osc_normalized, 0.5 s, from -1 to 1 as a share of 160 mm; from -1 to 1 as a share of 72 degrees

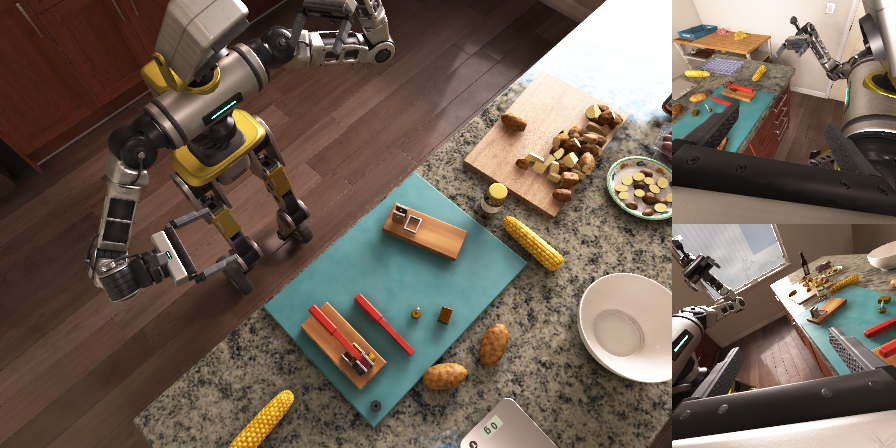R 371 -219 283, 15 97 -20, 96 -19 -19, 110. L 204 229 399, 36 -85 -39, -93 -28 -23, 110. Base. Camera 877 -301 1191, -34 28 -90, 69 72 -4

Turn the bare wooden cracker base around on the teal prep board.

[0.000, 0.005, 0.003, 0.000, 0.000, 0.000, -1.00, 0.000, 0.000, 0.000, 0.000, 0.000, 0.000, -1.00, 0.786, 0.054, 0.107]
